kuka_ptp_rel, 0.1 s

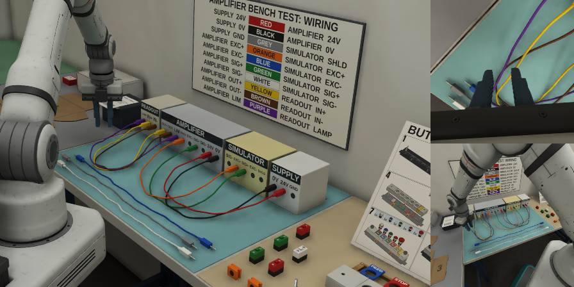R joints -17 40 93 0 46 -8, 618 165 90, 0 0 -100, 42 -91 0, 24. Torso joints 539. Base. Camera -719 -658 700, 86 31 -40, 35 -94 4

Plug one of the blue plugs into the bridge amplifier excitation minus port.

PTP_REL {A1 -0.59, A2 -0.89, A3 2.08, A4 -0.02, A5 -1.22, A6 -3.45}
